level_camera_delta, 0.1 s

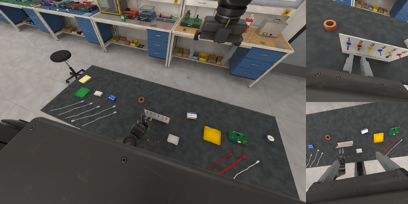R 209 233 359, 0 100 0, 96 0 -28, 110. L -30 740 341, 28 64 71, 93 1 -37, 22. Camera 806, 0 83 56, 100 0 0

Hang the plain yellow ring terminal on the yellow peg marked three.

R500500500 L501500502500500500500
